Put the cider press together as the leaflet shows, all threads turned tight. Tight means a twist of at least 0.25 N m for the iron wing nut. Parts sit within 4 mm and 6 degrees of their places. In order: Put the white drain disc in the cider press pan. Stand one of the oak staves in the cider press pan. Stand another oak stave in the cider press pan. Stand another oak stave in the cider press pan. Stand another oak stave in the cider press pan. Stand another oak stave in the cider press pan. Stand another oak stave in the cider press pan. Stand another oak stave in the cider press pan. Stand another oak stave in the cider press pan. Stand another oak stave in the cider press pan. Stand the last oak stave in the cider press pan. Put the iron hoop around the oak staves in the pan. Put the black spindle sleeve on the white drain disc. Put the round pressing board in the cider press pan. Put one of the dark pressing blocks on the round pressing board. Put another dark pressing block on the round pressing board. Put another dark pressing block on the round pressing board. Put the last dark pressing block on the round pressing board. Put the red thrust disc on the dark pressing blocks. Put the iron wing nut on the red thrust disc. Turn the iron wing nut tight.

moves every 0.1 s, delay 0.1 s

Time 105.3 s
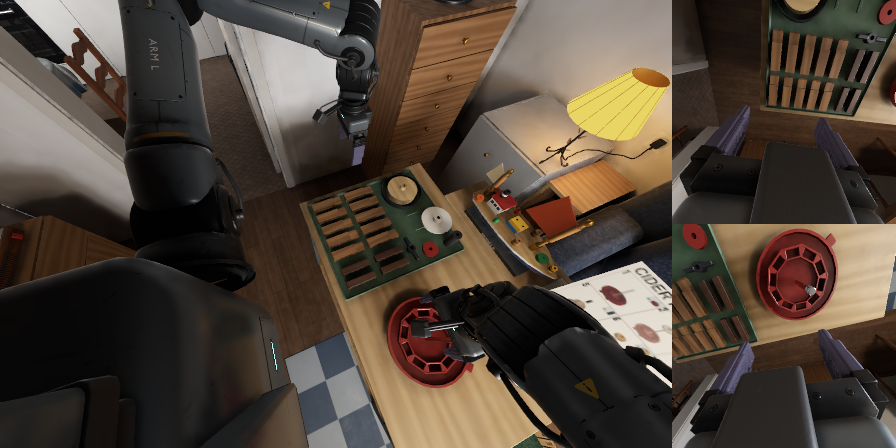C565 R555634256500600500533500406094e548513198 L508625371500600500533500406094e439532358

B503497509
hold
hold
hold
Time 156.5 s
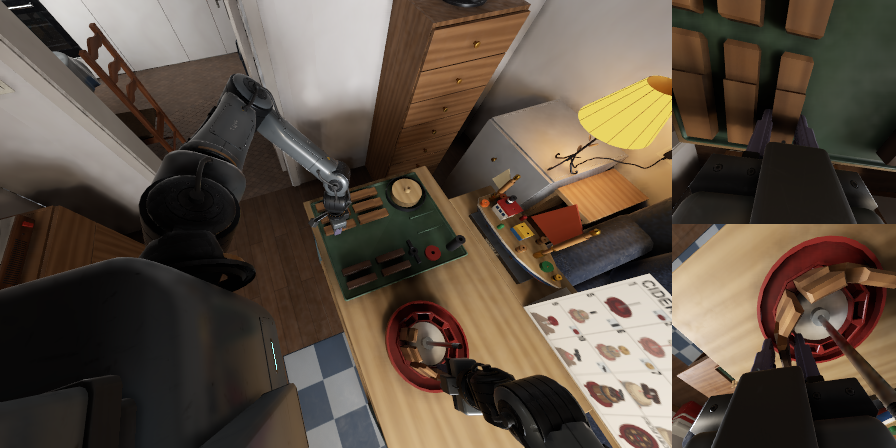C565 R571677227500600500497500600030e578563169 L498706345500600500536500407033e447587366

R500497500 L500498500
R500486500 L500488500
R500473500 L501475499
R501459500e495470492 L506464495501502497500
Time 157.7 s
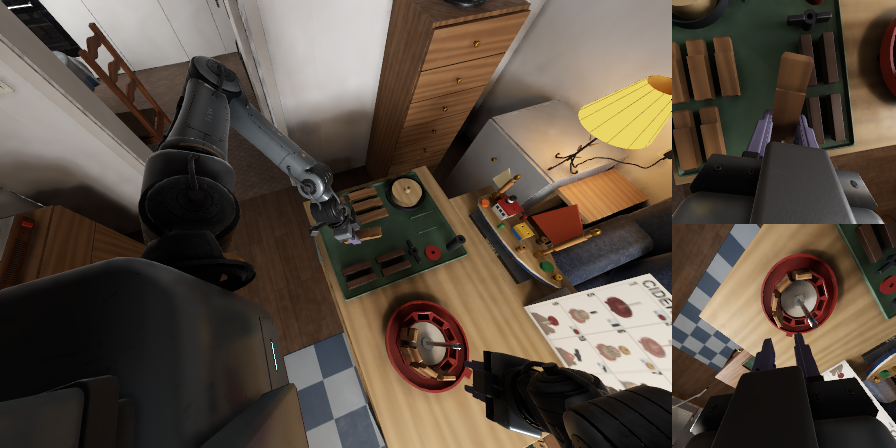C565 R567635235500600500532500595030e572538166 L520677321552585499499500400033e432578365

R489495522500530500500 L526481464497516475500
R489497522500529500500e499500523 L525481463496516475500
R489497522500529500500e495491524 L523481462495516475500
R489497522500530500500e495492523 L522481462494516476500
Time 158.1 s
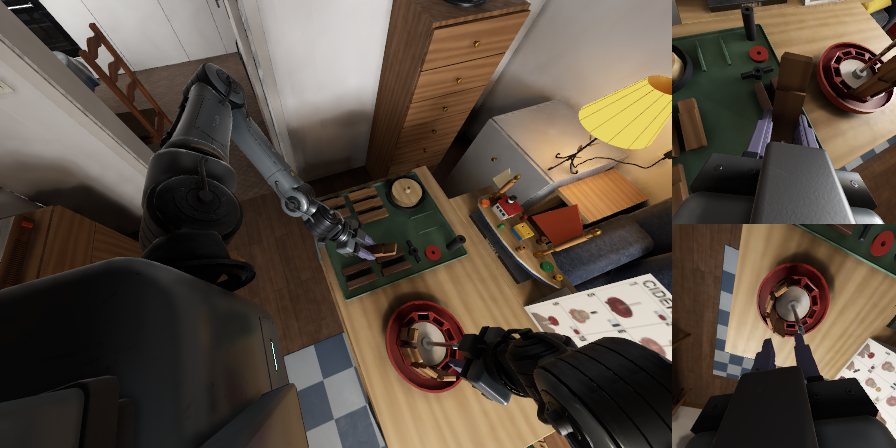C565 R561633244500600500570500571030e571537176 L531668305577561480475500403033e434583365

R489497521500530500500e497499521 L520481462492516477500
R488498521500530501500e498504520 L518482460490516477500
R488498522500529501500e495498521 L517482459489516478500
R489498522500529500500e493494522 L515482460488515480500
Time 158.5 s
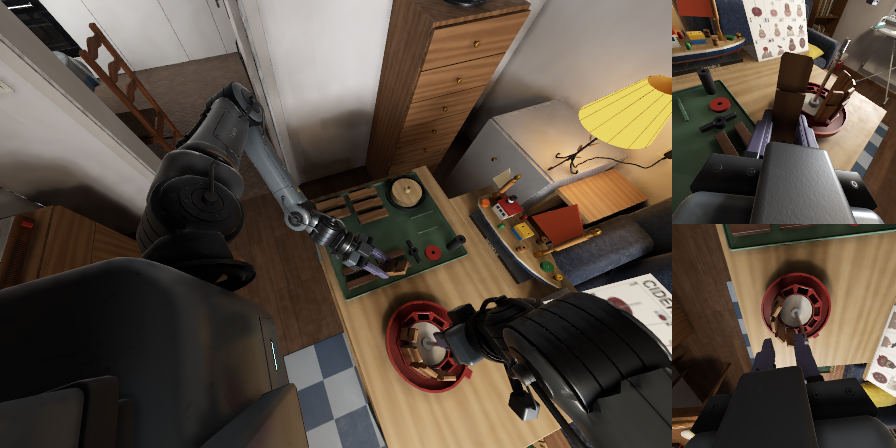C565 R557632252500600500592500539030e570537183 L539661290585532458455500411033e440590365

R489497521500530499500e494498521 L514482464488514482500
R489497521500530500500e496504519 L510486471490512486500
R489497521501529500500e493499520 L507491479493508490500
R489498522501529500500e490494520 L503496490496504495500
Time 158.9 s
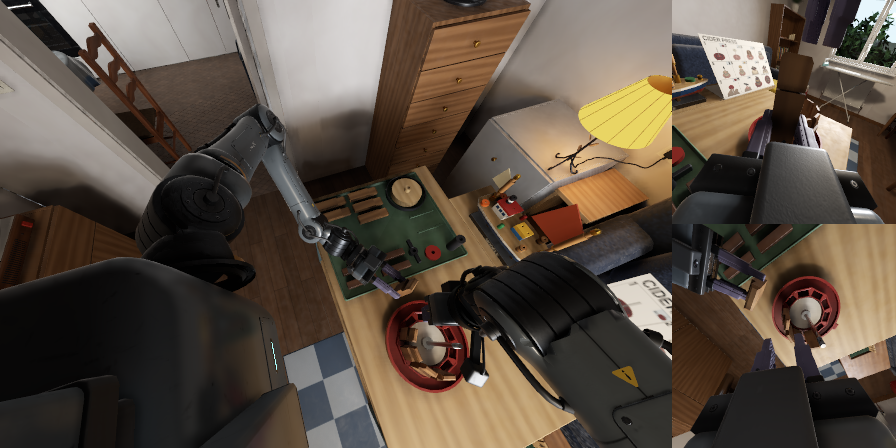C565 R551630263500600500599500489030e566536195 L545654275578502438438500422033e453603361

R489498521500530500500e491499521 L501499497
R488498521500529500500e494505519
R489497519500527500500
R492498516500521500500
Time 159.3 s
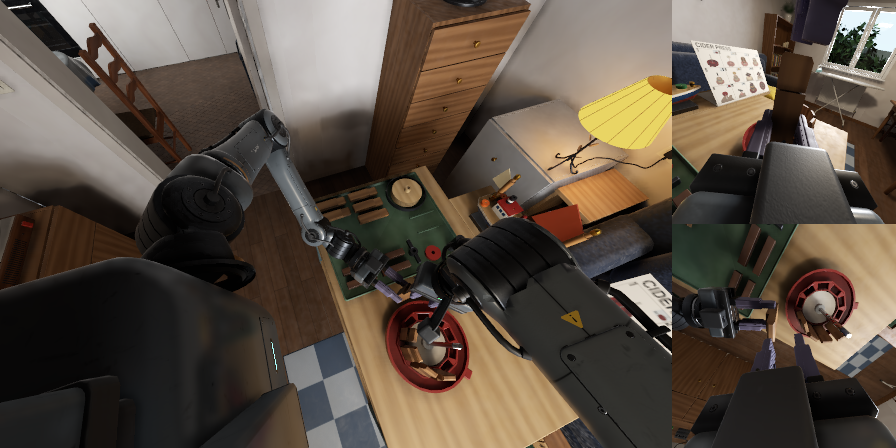C565 R546629272500600500586500448030e563537203 L545654274578500437437500422033e453603361

R494499511500515500500
R497499506501508500500
hold
R500500500500500500500
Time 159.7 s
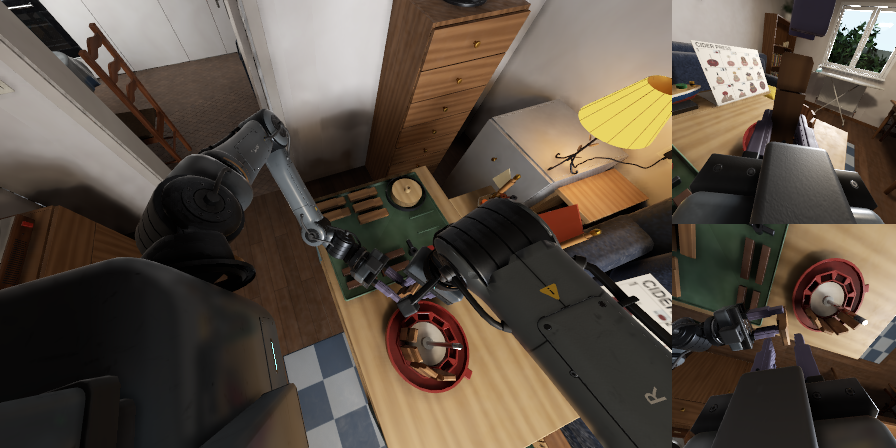C565 R545629275500600500577500437030e562539206 L545654274578500437437500422033e453603361

hold
R500502499
R501512499
R501522500
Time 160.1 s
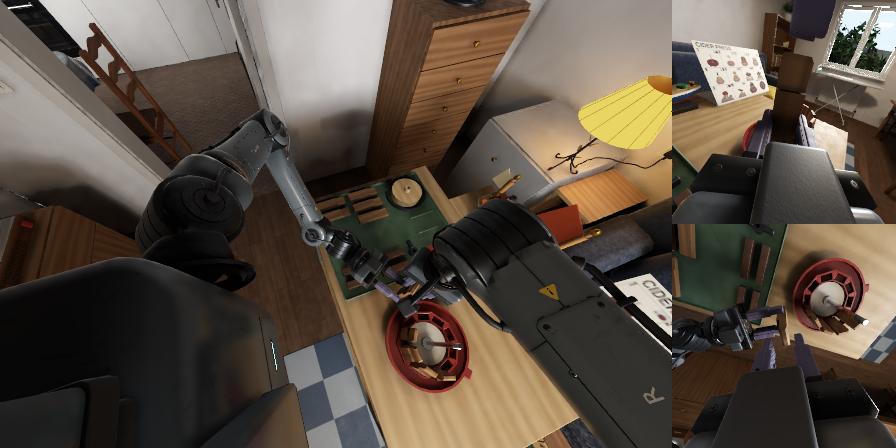C565 R545631275500600500577500437030e562540206 L545654274578500437437500422033e453603361

R501526501
R501523500500499500470
R500514499
R500504500
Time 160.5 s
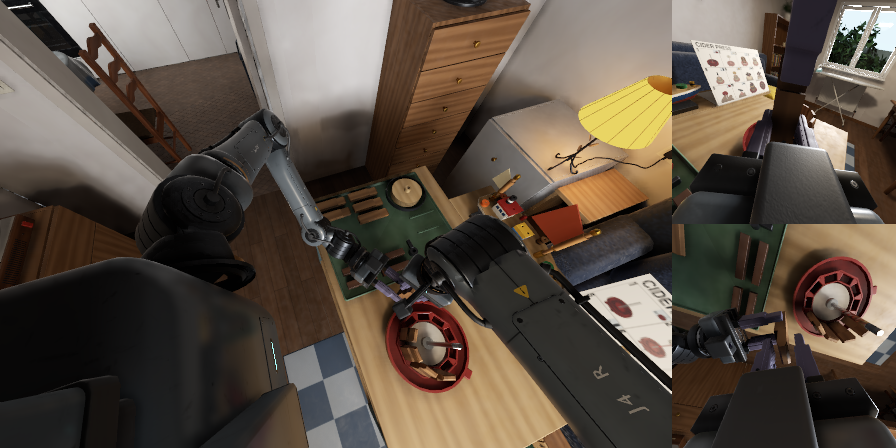C565 R545640275500600500578500437030e563546208 L545654274578500437437500422033e453603361

hold
hold
hold
L500499500500500499517
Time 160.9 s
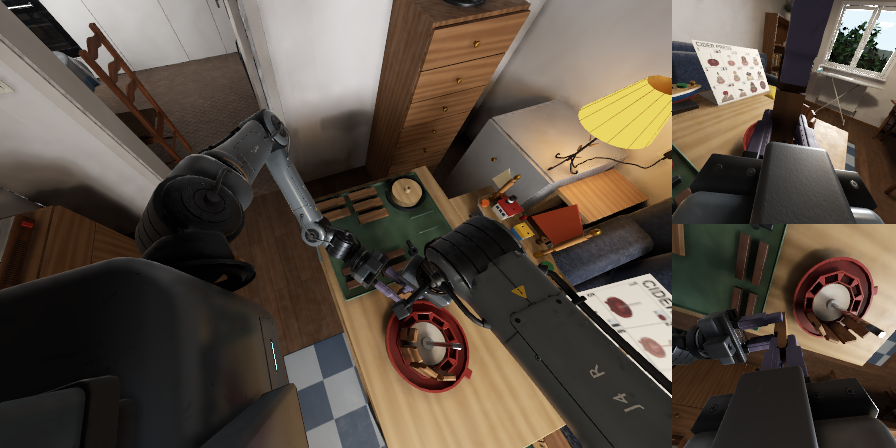C565 R545640275500600500578500437011e563546208 L545654274578500437437500422033e453603361

hold
hold
hold
hold
hold
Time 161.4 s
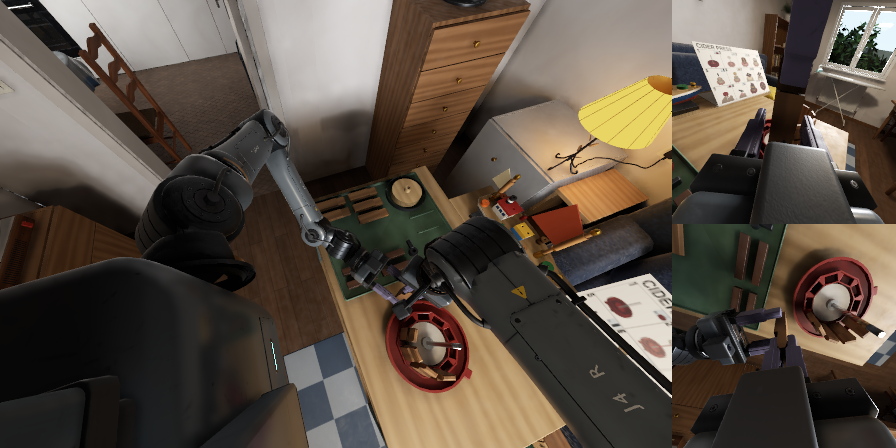C565 R545640275500600500578500437011e563546208 L545654274578500437437500422050e453603361

R501500499 L498500501
R504502492500498500500e503496492 L490501509
R506504483500494500500 L481502519501499502500
R502504475500486500500 L478504531505495507500
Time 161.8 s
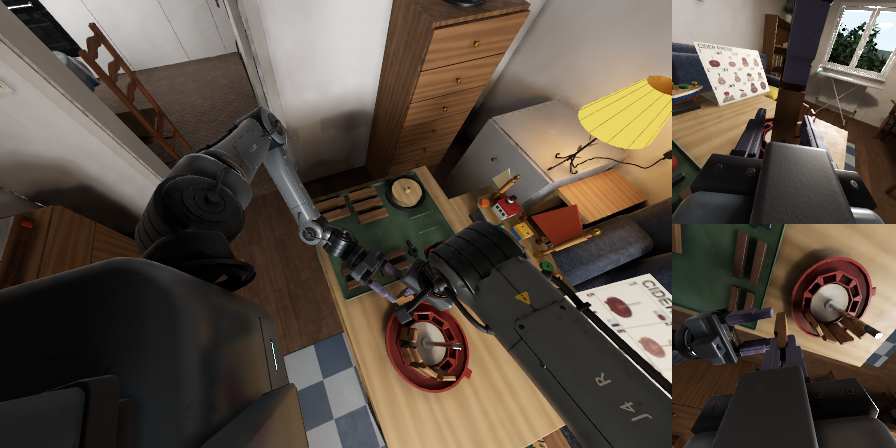C565 R547641271500600500581500441011e565545205 L541654279578501438438500422050e449600362

R497505470500479500500 L480507540508491511497
R494506469500474500500 L488511543511487516500
R492506468500471500500e505492479 L496514542512485520500
R493505468500471500500 L500514542512484522500
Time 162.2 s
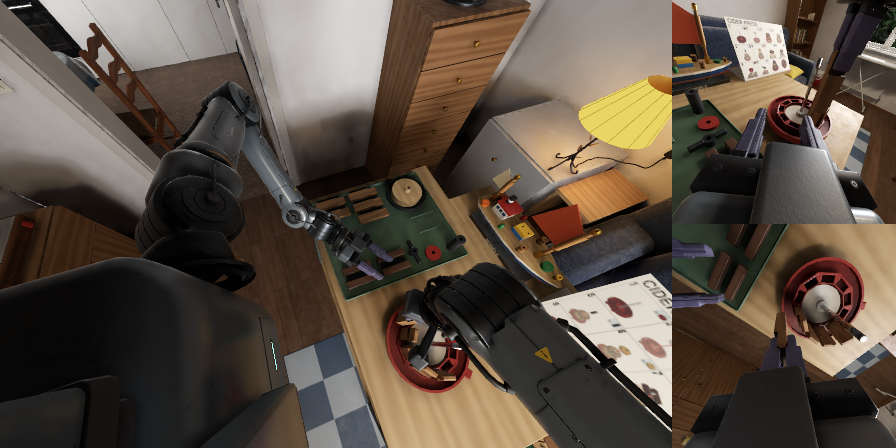C565 R544644258500600501597500475011e568542195 L535659296585528455453500412048e436586365

R495506468500471500500 L499514542511484523500
R498506469500471500500 L499514541509484523500
R500506469499471500500 L500514541508483524500
R502506473499474500500e502495482 L500514541506483525500
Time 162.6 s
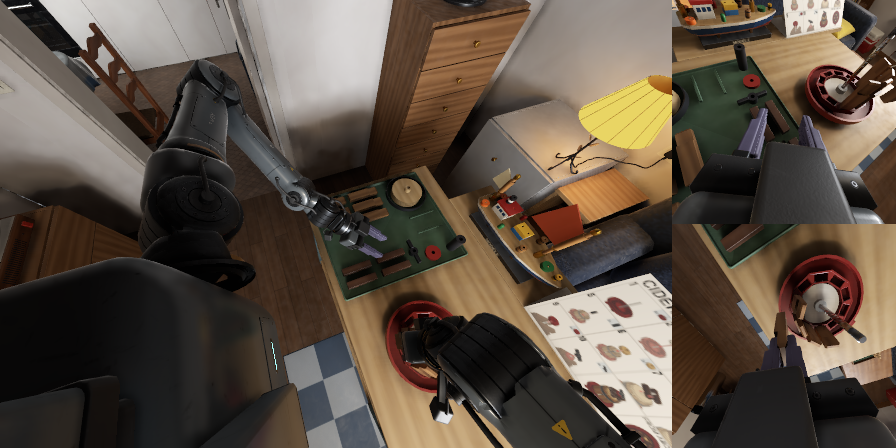C565 R543646245500600501599500513011e570541187 L534664312578558478473499404047e431579365

R503505478500479500500e501495484 L499515543505484525500
R504503484500484500500 L499515543503484525500
R504503487500487500500 L500514543502483525500
R506504485500484500500 L500514543500483526500e540506505
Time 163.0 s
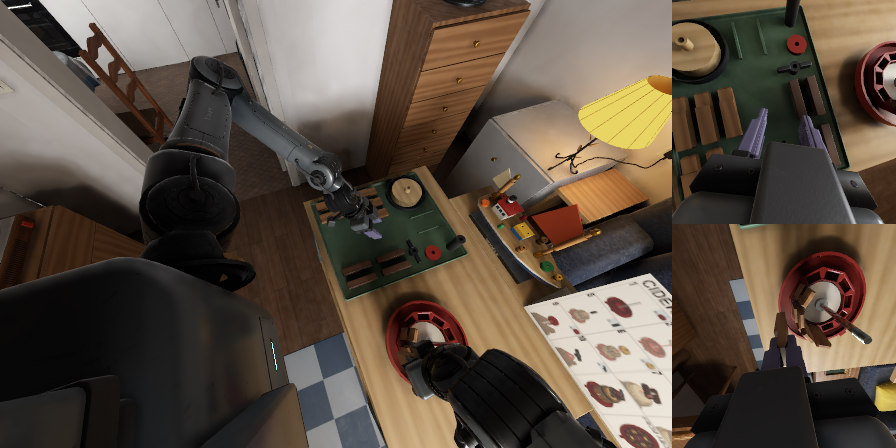C565 R545648236500600501590500544011e571539179 L534671333551586501501500400047e438579366

R510505480500478500500 L499515542498484526500e545506503
R514506478500474500500 L499517542497484526500e549508500
R517507477500472500500 L499522539495484525500e550511497
R519506480500472500500 L500530531495487520500e546514494
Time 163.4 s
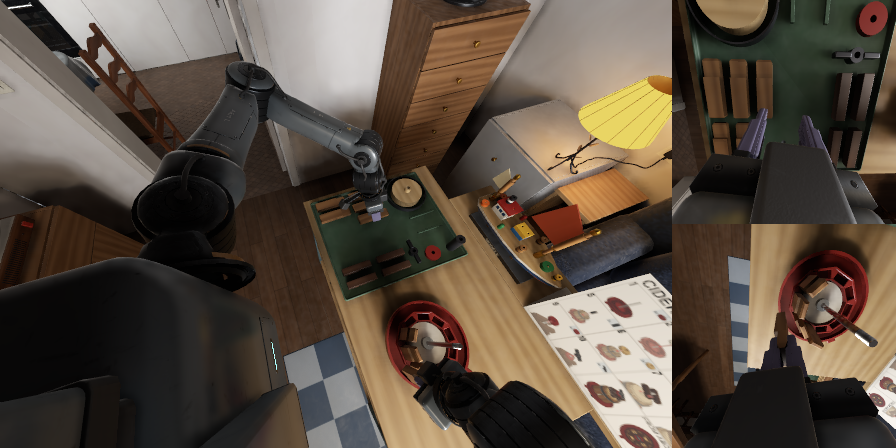C565 R550651228500600501571500570011e572539172 L533677350519598505523500403047e452580367

R519506483500475500500 L499538523496490515500e539516492
R516505488500481500500 L498538513497494509500
R513503492500485500500 L500530504
R513503493500484499500 L500516501500500501500
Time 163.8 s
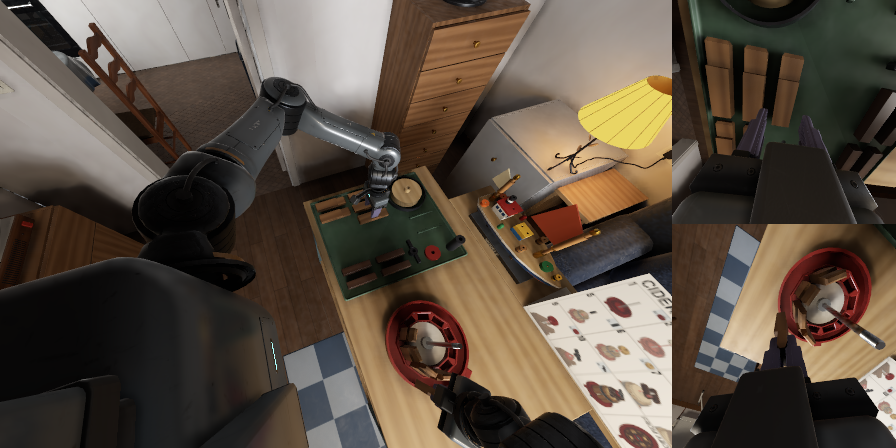C565 R558653221499600501541500591011e572539163 L533693359500600500536500407047e469588364

R517504493500482499500e502510488 L500505500
R522506495500477500500e504515486
R525507496500472500500e504516489
R527507500500470500500e503511496
